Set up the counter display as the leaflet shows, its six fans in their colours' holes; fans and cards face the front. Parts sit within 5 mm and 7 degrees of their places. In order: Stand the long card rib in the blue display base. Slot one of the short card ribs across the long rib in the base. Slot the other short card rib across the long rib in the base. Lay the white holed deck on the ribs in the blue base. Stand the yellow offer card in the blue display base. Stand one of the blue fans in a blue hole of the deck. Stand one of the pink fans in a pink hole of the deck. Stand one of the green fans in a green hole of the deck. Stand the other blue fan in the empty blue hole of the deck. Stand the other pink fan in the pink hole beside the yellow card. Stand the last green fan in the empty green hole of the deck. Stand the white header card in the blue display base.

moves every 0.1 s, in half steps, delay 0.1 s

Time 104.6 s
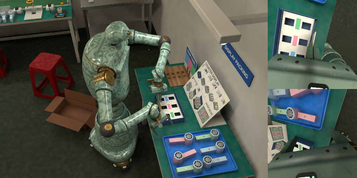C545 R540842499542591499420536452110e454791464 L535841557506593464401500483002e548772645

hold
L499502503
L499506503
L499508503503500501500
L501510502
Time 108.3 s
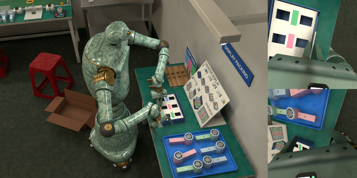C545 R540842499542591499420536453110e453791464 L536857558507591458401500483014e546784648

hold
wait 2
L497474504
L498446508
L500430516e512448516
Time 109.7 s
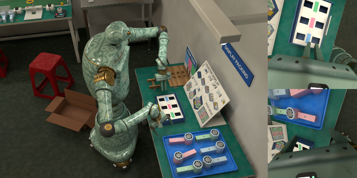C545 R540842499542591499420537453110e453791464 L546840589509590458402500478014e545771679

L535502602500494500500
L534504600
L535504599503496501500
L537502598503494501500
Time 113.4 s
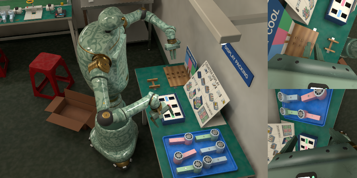C545 R540820499542591499420536453110e453767465 L570820652513591460405500469014e508755720

hold
B499499502
B497496506
B496493511
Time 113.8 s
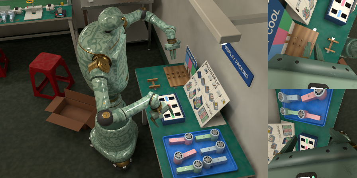C545 R540820499542591499420536452110e453767465 L569820652513591460405500469014e508755720

B494490516
B492487520
B491485524
B489482528
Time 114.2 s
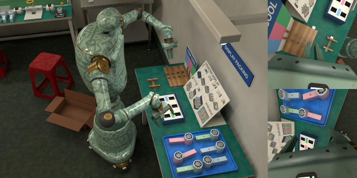C545 R541820500542591501422536449110e456767462 L563820654515591460407500464014e499755720

B487479532
B487477536
B485475540
B483472544
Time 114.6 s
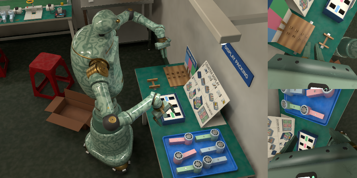C545 R543819502542591505428536441110e462767456 L550820658519591462411500455014e480755717

B483470546
B482468550
B480466553
B479464556
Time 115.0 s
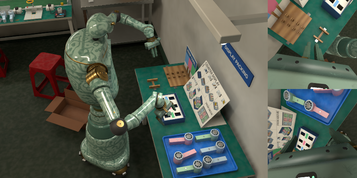C545 R547819506540591511437536431110e473767449 L531820661524591465418500443014e452755709

B479462559
B478460561
B477459562
B476458565
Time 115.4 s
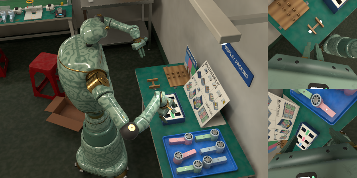C545 R550819511538591518450536421110e487767442 L506820661530591470430500429014e420755694

B476457567
B476456568
B475456567
B475455568
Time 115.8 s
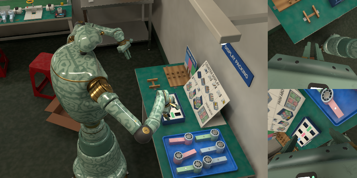C545 R551819518533591525468536413110e505767437 L478820656536591477446500416014e387755670

B475454570
B475455570
B475455570
B475456568
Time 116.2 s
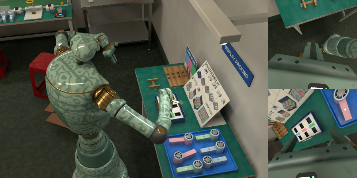C545 R552819525527591532487536408110e524767436 L451820644540591485465500406014e359755638

B475455569
B476456567
B476457566
B476458565
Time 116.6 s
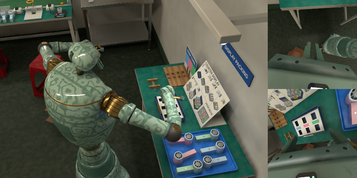C545 R551819532520591537507536407110e543767439 L427820627542591494486500401014e339755602

B478460562
B478461560
B479463557
B480465554
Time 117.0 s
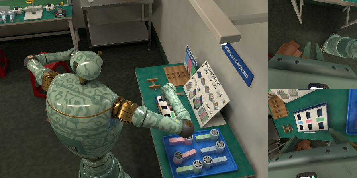C545 R549819539512591540525536410110e559767446 L409820607542591502506500400014e327755565

B480466553
B481468550
B483471545
B485473542
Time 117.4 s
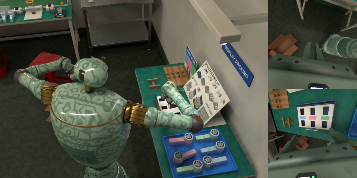C545 R547819543505591542539536416110e571767453 L397820588541591509522500402014e323755533

B486475539
B487478534
B488480530
B490483526
